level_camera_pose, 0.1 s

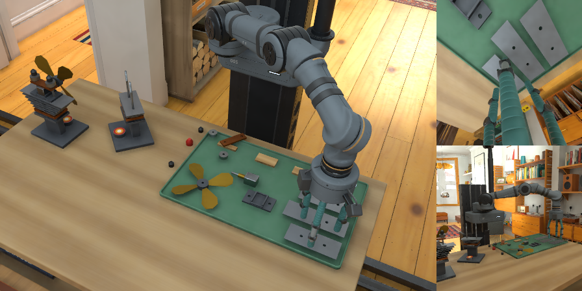R 260 851 658, -1 100 -1, 45 2 89, 81. Base. Camera 899, 2 67 74, 100 -3 0
R565713415499600499545502589081 B500500500

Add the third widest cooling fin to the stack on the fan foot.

R564716414499600498544503590081
